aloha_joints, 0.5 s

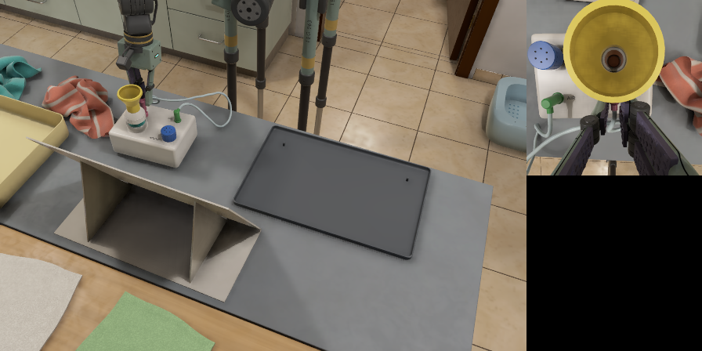R joints 78 108 -72 117 -72 89 38, 652 -96 126, 17 1 -98, 9 -100 0, 13. Torso joints 572. Camera 1402 550 938, -60 -26 -76, -41 91 2
[1.354, 1.882, -1.260, 2.048, -1.260, 1.553, 0.669, 0.11, 0.572]

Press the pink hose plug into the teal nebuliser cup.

[1.354, 1.864, -1.294, 2.070, -1.291, 1.528, 0.678, 0.00, 0.572]
